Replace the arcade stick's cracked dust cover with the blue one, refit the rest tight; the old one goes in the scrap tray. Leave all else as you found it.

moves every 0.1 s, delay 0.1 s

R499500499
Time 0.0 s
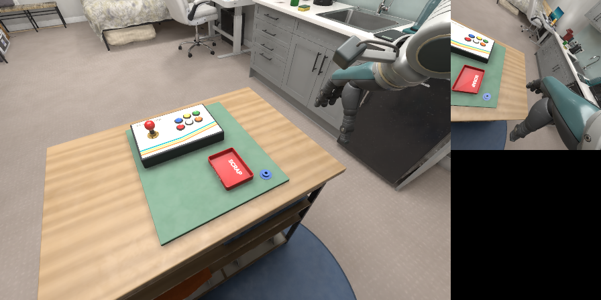C547 R556565334500600500492500600096t515488623i521606624m504606625r487607622l472604602e618561271 E496547

B500500503
B500500509
B500499519
B499499530
R499501499 B499498541
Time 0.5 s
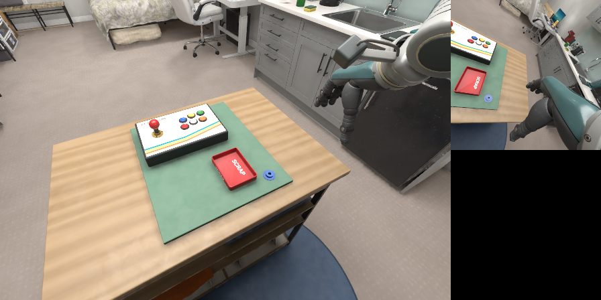C547 R556565334500600500492500600096t515488623i521606624m504606625r487607622l472604602e619561270 E496547

B499498550
B499497558
B499498565
B498497572
B498497577
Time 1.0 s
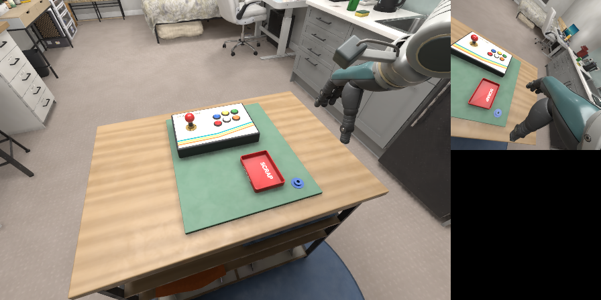C547 R556565334500600500492500600096t515488623i521606624m504606625r487607622l472604602e618561271 E496547

B498496582
B499497585
B499497588
B499497589
B498496589
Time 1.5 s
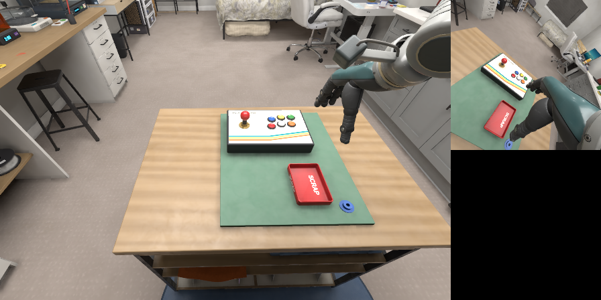C547 R556565334500600499492501600096t515488623i521606624m504606625r487607622l472604602e620561268 E496547

B498496587
B498496584
B499497580
B499497575
B499498569
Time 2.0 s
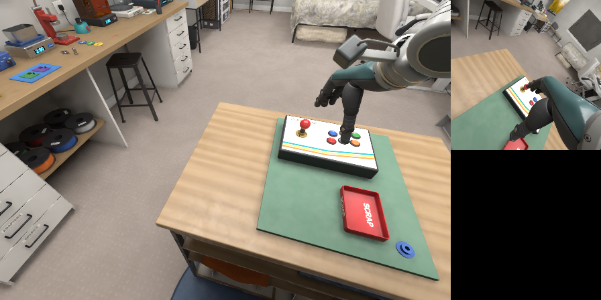C547 R556565334500600500492500600096t515488623i521606624m504606625r487607622l472604602e618561271 E496547

B498498562
B499498554
B499498545
B499498535
B499499525
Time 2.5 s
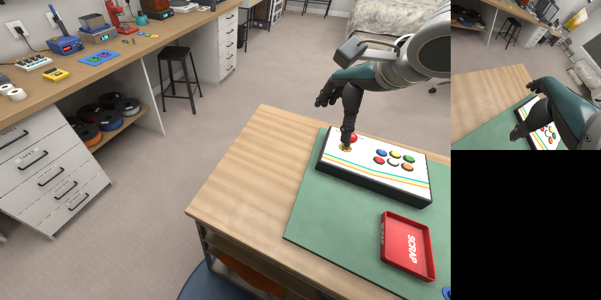C547 R556565334500600500492500600096t515488623i521606624m504606625r487607622l472604602e618561271 E496547

B500499516
hold
hold
hold
hold
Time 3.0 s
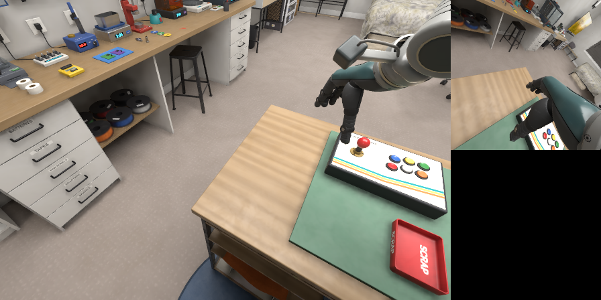C547 R556565334500600500492500600096t515488623i521606624m504606625r487607622l472604602e618561271 E496547

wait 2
E489500
E464500
E430500
E396500
E371500
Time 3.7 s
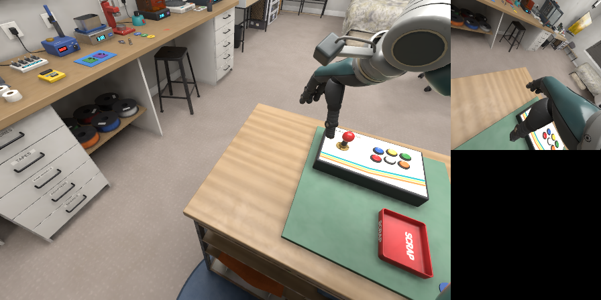C547 R540565342500600500476500597096t515488623i521606624m504606625r487607622l472604602e611561289 E487547

E360500
E365500
E387500
E422500
hold
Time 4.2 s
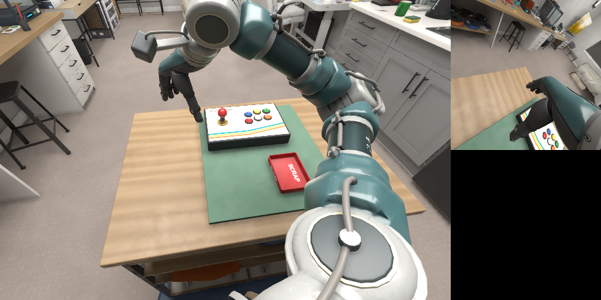C547 R465565342500600500422500563096t515488623i521606624m504606625r487607622l472604602e553561343 E449547

hold
hold
hold
hold
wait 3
Ri501500500r500489501l500498501
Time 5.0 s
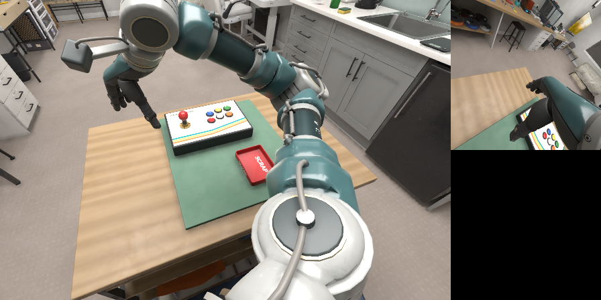C547 R453565338500600500416500555096t515488623i521606624m504606625r487607622l472604602e541561348 E444547

Ri502500500m501500500r500458494l502476507
Rm502500500r502436467l506446496
Ri502500500m502500500r503449447l507439468
Rr502476456l504462454
Rl502488463
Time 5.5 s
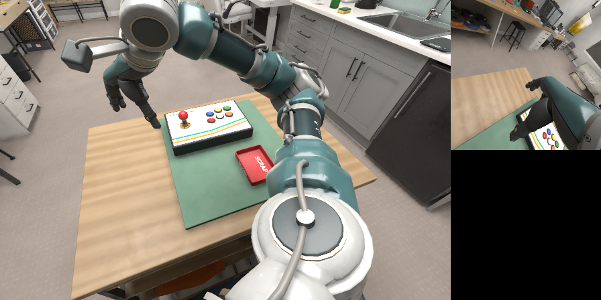C547 R453565338500600500416500555096t515488623i524605624m506606625r490540574l478538577e541561348 E444547

Rl500500483
Ri500498501r500501495l501500494
R501502503500503500500t500506501i500491501m500494500
R502505509500507500500t500511501i500486501m500488500
R503510518500513500500t500511501i500488500m500488500
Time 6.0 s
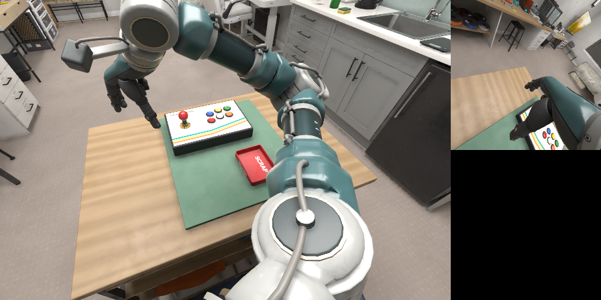C547 R454566340500600499419500558090t515493624i524596626m506600625r490540566l479539559e542561348 E444547

R504514525500517500500t500513500i500490499m500488500
R506517533500523500500t500513500i500489500m500488500
R507520539501527500500t500513500i500488500m500488500
R507521544501531500500t500511500i500494500m500488500
R507523546501532500500t500504500i500495500m500495500
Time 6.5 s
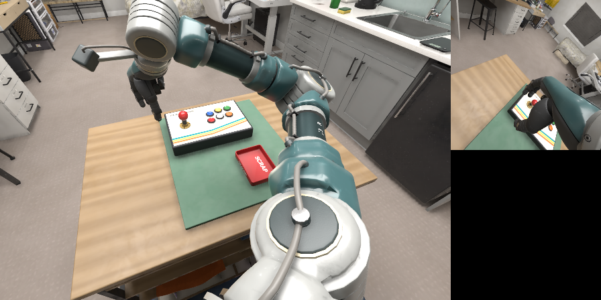C547 R457575360500600499453501588051t515514624i524579625m506580625r490540566l479539559e544562347 E444547

R507523548501532500500t500503500m500496500
R508524548501532500500t500503500i500497500m500498500
R507523546501532500500t501516498i499492499m500491498r500500498l500501498
R507522543500531500500t500503500i500498500m500498500r500500499l500501500
R506519539500527500500t500498500i500502500m500501500r500500501l500500501
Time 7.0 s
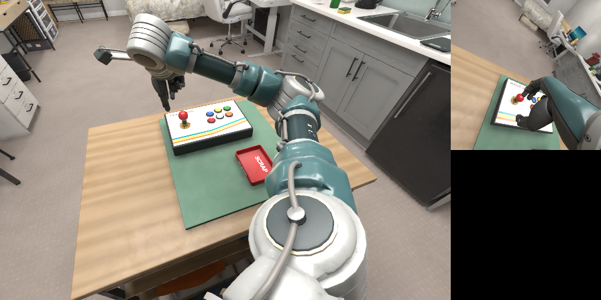C547 R460586381500600499500501600034t516524624i523573625m506573624r490540565l479539558e538567348 E444547

R505517534501523500500r500500501
R504513527501519499500
R503510521501515500500e486500502
R502507513501510500500
hold
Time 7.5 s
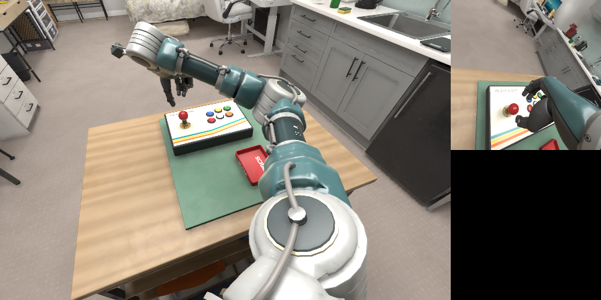C547 R462592395500600500532500595045t515517624i524577625m506577625r490540566l479539560e532568348 E444547

hold
hold
R501500499500500500500
hold
hold
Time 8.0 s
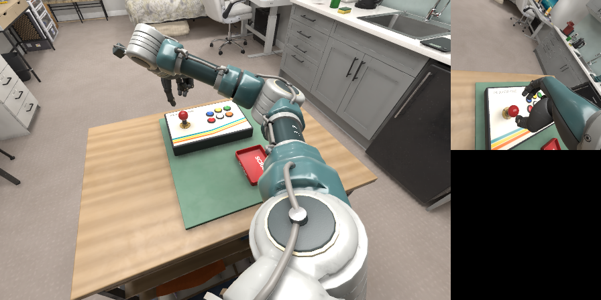C547 R462592395500600500532500595045t515517624i524577625m506577625r490540566l479539560e531569348 E444547

hold
hold
R500499497
hold
R500500497
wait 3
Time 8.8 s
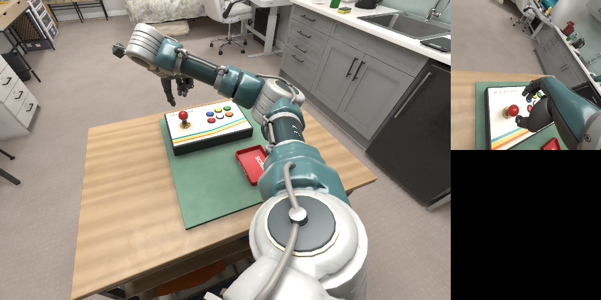C547 R462592395500600500532500595045t515517624i524577625m506577625r490540566l479539560e531569348 E444547

R502507499500507500500t500501500
R504514499500515500500t500506500i500498500m500498500r500500499l500500499
R504519499500519500500t500501500m500499500r500500499l501500500
R504519498500519500500t500505500i500497500m500497500l500500499
R503519498500519500500t500498500i500500501m501500500r500500501l500500501e490497501
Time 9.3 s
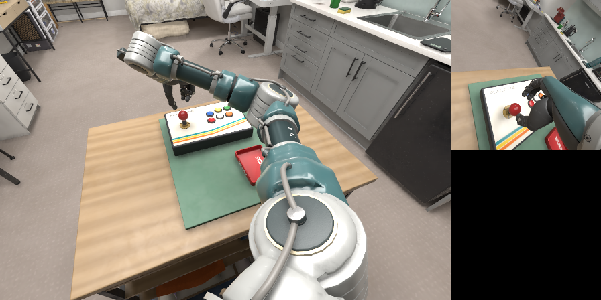C547 R464598395500600500552500585040t515520624i524575625m506575625r490540566l479539559e528572348 E444547

R502519498500519500500i500501500e490487503
R502519499500515500500i500501500m500501500e493490502
R502519499500510500500l501500500
R501518499500505500500
R501514499r500500499
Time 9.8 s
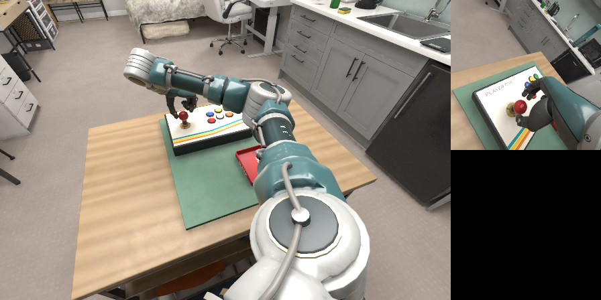C547 R464608395500600499570501572042t515518624i524576625m506576625r490540567l479539560e525571348 E444547

R500508498
hold
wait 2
Rt500505500i500495500m500495500
hold
Ri500495500m500495500
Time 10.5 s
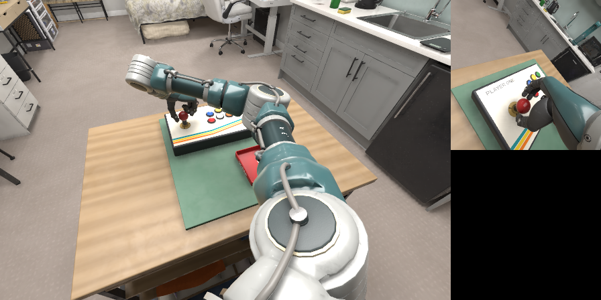C547 R464610395500600499570500572038t515520624i524573625m506573625r490540566l479539560e525571348 E444547

Rt500504500i500495500m500495500
Rt500499500i500495500m500495500
R501500499t500498500i500495500m500495500
Rt500501500i500499500m500499500
Rt501510498i500497499m500498499r500500499l500500499
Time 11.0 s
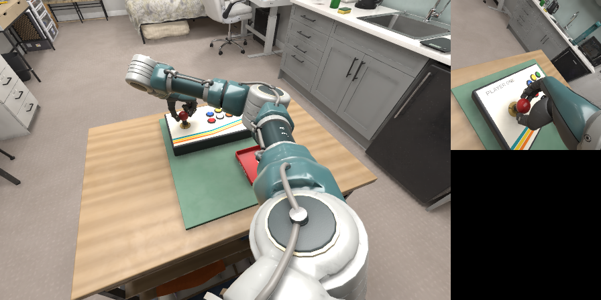C547 R464610395500600500570500572031t515521624i524567626m506567625r490540566l479539560e525571348 E444547

Rt501518496i499495498m500496498r500500497l500500497
Rt501521495i499492498m500493497
R500500499501489500500t501519495i499492498r500500497l501500497
R500499499501468500500i499491497m500492497r500500497l501501497
R500499499500452500500m500491497
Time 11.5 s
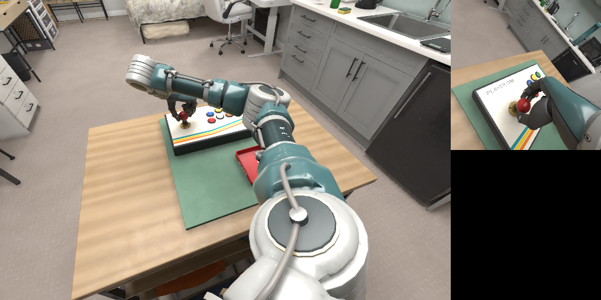C547 R464610395500600500563500578027t515525624i524567625m506567625r490540563l479539556e530571348 E444547

R500499499500445500500i499491498r500500497l500500498
R500498499500444500500r500500497l500500498
R500498498500444500500
R499499498500446501500
R499499498500447501500r500501498l500501498
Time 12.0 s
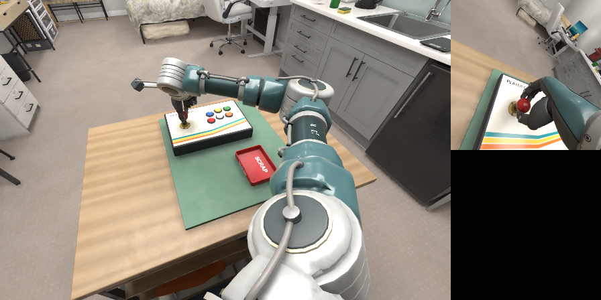C547 R464610394501600499466501594027t515525624i524567625m507567625r490540559l479540553e551564344 E444547

R500499498500449501500
R500499498500452501500
R500498498500455501500i498490497r499501499l500501499
R500499498500455501500
R500499498500455501500e486505506
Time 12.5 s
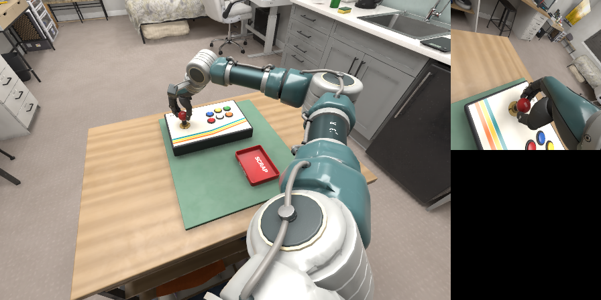C547 R464610394501600500408501540027t515525624i524567625m507567625r490541556l478541551e556561342 E444547

R500498498500454501500r500502499
R500498498500450500500
R500499498500446500500
R500499498500444500500
R501499498500444500500
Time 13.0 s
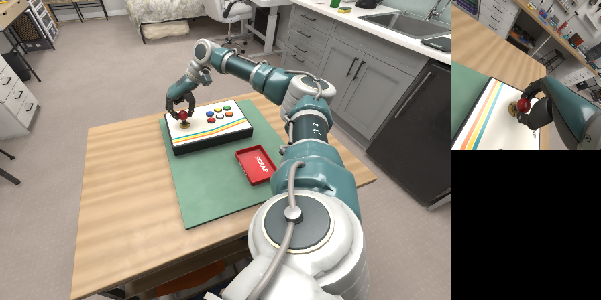C547 R464610395500600500406500465027t515525624i524567625m507567625r490543556l478542551e538567347 E444547

R501499498501444500500
R501499497501452500500
R501499497500472499500
R501499497500490499500
R501499498501498499500
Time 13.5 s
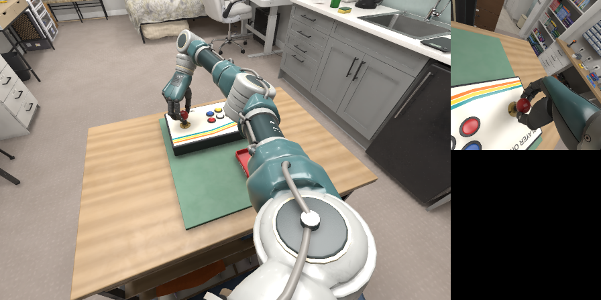C547 R464610394499600499453499412027t516525624i524567625m506567625r490543556l478542551e513565348 E444547

hold
hold
R501499497t501515496i499492498m499493497
R501499496500502500500t500506499i500497499m500497499
R502499496500503500500t500499500i500501500m500501500
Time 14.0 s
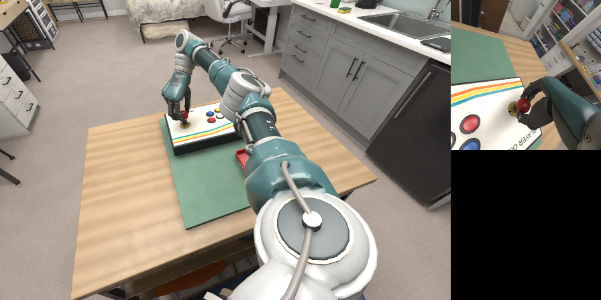C547 R464610394500600500454500411027t516525624i524567625m506567625r490543556l478542551e513565349 E444547

R501500497500507500500t500499500
R501500497501523500500t500499500i500502500m500502500e532503502
R501501497501542500500t500499500i500503500m500502500
R503500497500554500500t500497500i500505500m500505500
R502500498499557500500t500496500i500505500m500505500r500499502l500499501e566493491
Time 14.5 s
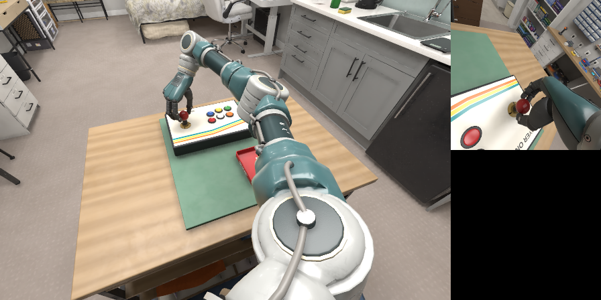C547 R464610394500600501423501436033t515522624i524570625m506570625r490543556l478542551e534568348 E444547

R500499498500556501500t500497500m500504500r500498506l501498505
R499500498500556501500t500499500r500498505l500499504
R499500498500552501500r500497505l501499506
R500501498500548501500r500498503
R500501499501545501500r500499503l501499504
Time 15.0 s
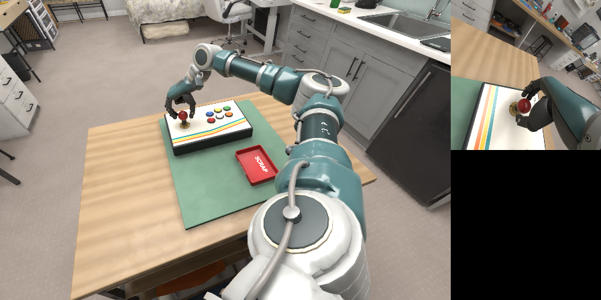C547 R464610394501600500405501531041t515519624i524574625m506574625r490539563l479539557e555561343 E444547

R500501498501545500500l500500502
R500500498500546500500r500500502
R500500499500549500500r500501501l500500501
R500500500500552501500r500501501
R499500499501554500500r500501501
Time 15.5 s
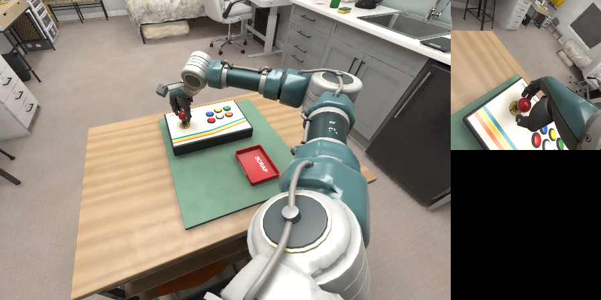C547 R464610394501600500448501586041t515519624i524574625m506574625r490540565l478539559e553562344 E444547

R500500499500556500500
R500500499500557500500e454515511
R500500499500557500500
R500500498500556499500
R500501497499555499500e447504505
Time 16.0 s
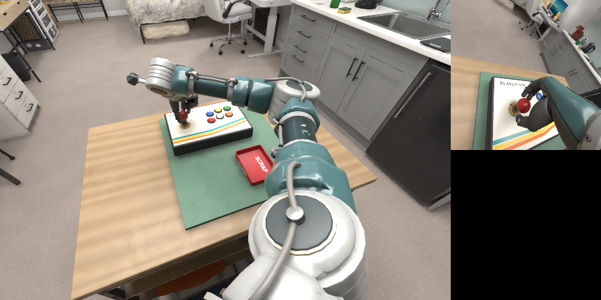C547 R464610394499600500548500588041t515519624i524574625m506574625r490540566l478539560e532570348 E444547

R500501497499548499500e456483505
R500500498499540499500e465465505
R502499499500534499500e471464503
R502500499500536500500
R501501498499544500500
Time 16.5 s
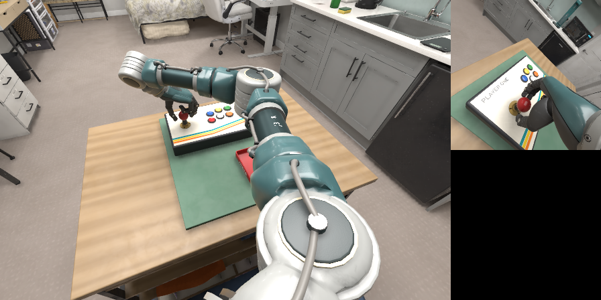C547 R464610394500600500594500535041t515519624i524574625m506574625r490540566l478539560e515559350 E444547

R500501498499552500500
R500499498500556499500
R500499498500546500500e457483488
R501498499501526500500
hold
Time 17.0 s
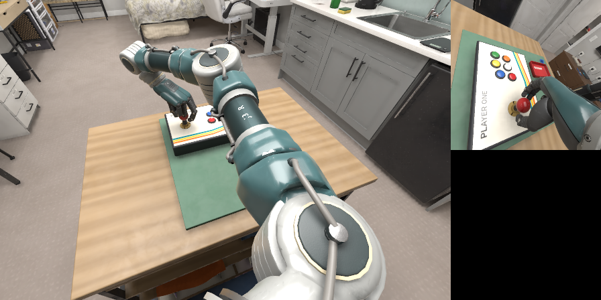C547 R464610394500600500592500461041t515519624i524574625m506574625r490540566l478539560e496549346 E444547

R502501497
hold
hold
hold
hold
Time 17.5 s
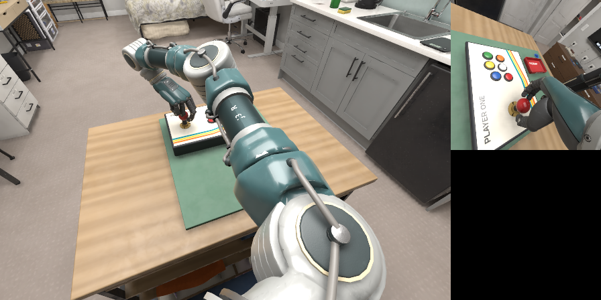C547 R464610394500600500591500459041t515519624i524574625m506574625r490540566l478539560e496549346 E444547

R501501497
hold
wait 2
Rt500505500i500495500m500495500
hold
Ri500495500m500495500
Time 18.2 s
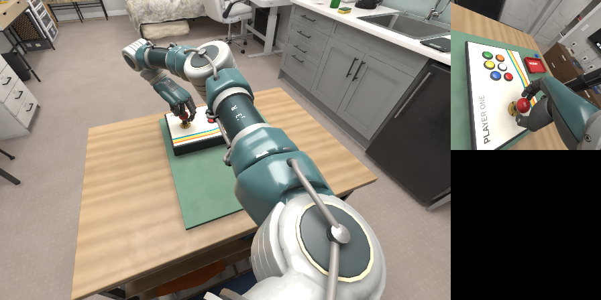C547 R464610394500600500591500459036t515521624i524572625m506572625r490540566l478539560e496549346 E444547

Rt500504500i500495500m500495500
Rt500499500i500495500m500495500
Ri499500500m500495500
Rt500504499i499498499m500499499
R500500498500500501500t501511498i499496499m500498498r500500498l500500498
Rt501514497i499493498m500495497r500500497l501500497
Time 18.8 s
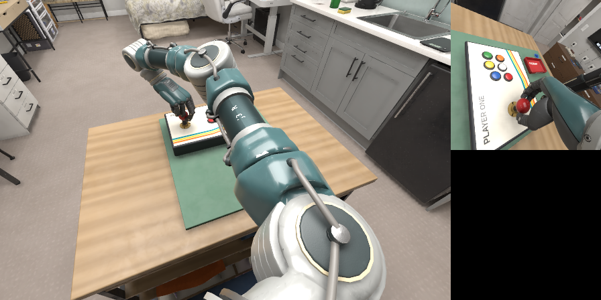C547 R464610394500600500591500459029t515523624i524568625m506567625r490540566l478539559e496549346 E444547

Rt500509498i499494499
R501500498500490500500r500500497l501501497
R501499498500470500500r500500497
R501499498500453500500m500495499l500500498e528479505
R501499498501445500500r500500497l500500498
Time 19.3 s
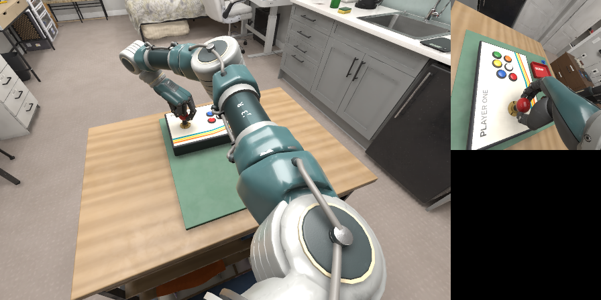C547 R464610394500600499600500493028t516524624i523568626m506567625r490540561l479540555e503545347 E444547

R500499498501444500500
R500499498500444500500t500511498i500493498m500494498r500501497l500501498e542487503
R499500498500444500500t500512498i500492498l500501498
R499500498500444500500t500513498m499493498l500501498e552506501
R499500498500444501500t500512497r499501499
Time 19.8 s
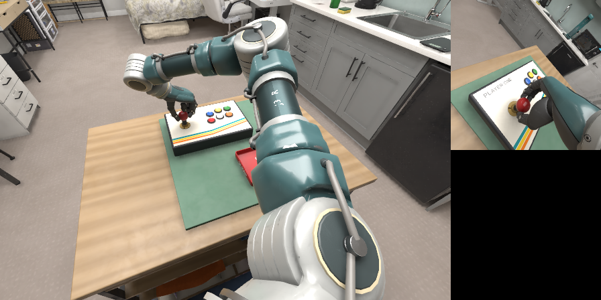C547 R464610394501600500562500578027t515525624i524568626m506567625r490541557l478541552e525541349 E444547

R499500498500444501500i498491498m500492497l500501499
R499499498500444501500r500501499
R499500497500443500500
R499500497501445501500
R499499496500448501500r500501499
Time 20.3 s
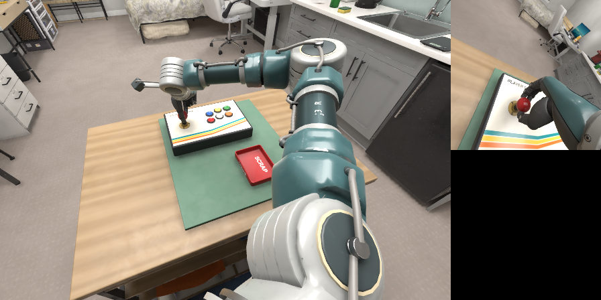C547 R464610394501600500471500596027t514526624i523568626m506567626r490542556l478542551e550549345 E444547

R499499496500452501500
R499500496500455501500
R499499496499458501500
R499499496499460501500t504511498
R499500496499460501500
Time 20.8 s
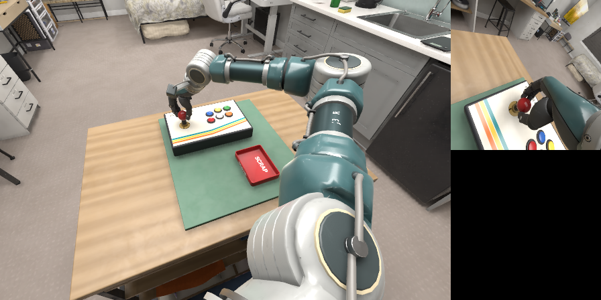C547 R464610394501600501413500549027t513525624i523568626m506568626r490543556l478542551e556552342 E444547

R500499496499460501500
R500499496499458500500
R500499495499454500500
R500499495499449500500
R500499495498446500500
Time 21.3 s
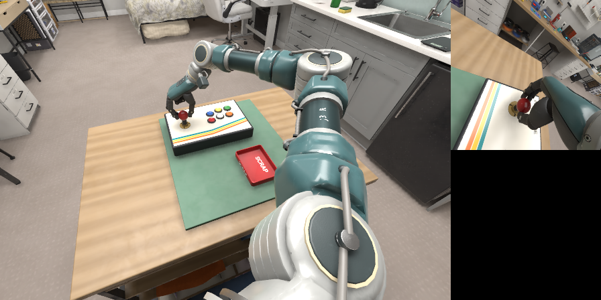C547 R464610394501600502403501476027t514525624i523567626m506567625r490543556l478542551e545551346 E444547

R500499495498444500500
R500499495498443500500
R501499495498449500500
R501499495498469500500
Rt502514497m499494498
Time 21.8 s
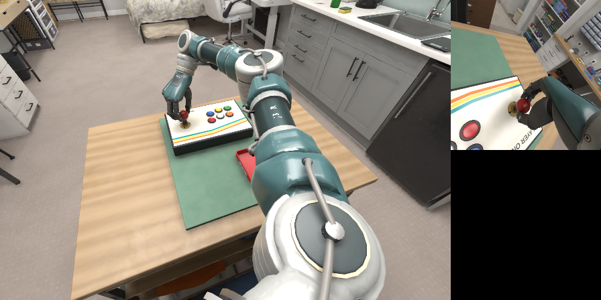C547 R464610394499600501452500412027t516524624i523567625m506565625r490543556l478542551e517554349 E444547

hold
hold
R501500497500500500500
hold
hold
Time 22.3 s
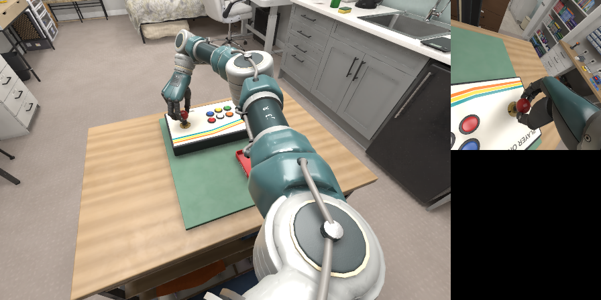C547 R464610394499600501454501411027t516524624i523567626m505565625r490543556l478542551e515554349 E444547

hold
hold
R501500497500500500500
Rt500514497i500493498m501495498
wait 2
R502500497499501500500t500508498i499496499m500497499
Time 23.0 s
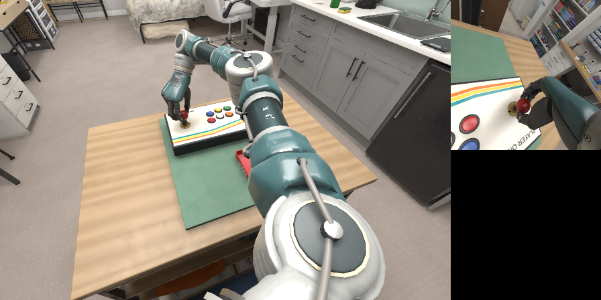C547 R464610394499600501454501411027t515524624i524567625m506566625r490543556l478542551e515554349 E444547

R502500496499502499500t501501500i499499500m499499500
R502500496499503499500t501499500i500501500m499500500
R502500496500507499500t501499500i500502500m500501500
R502500497500523500500t501499500i500503500m500502500
R501500498500542500500t501498500i500503500m500503500
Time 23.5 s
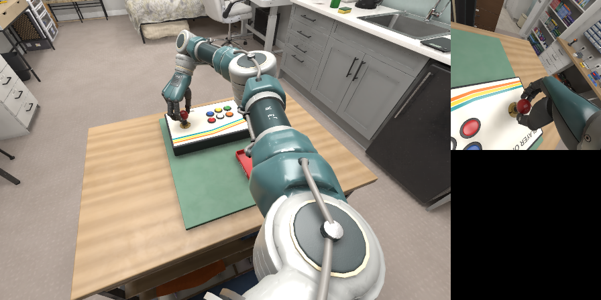C547 R464610394501600500442501418032t515521625i523569626m506567626r490543556l478542551e521554350 E444547

R502499498500554501500t501495500i500506500m500507500r500499502l500499502
R500499498500556501500t500497500r500499504l501498503e563495489
R499499498500554501500t500499500r500497505l501498506
R498500498500551501500r500499506l500499503
R499500498500548501500
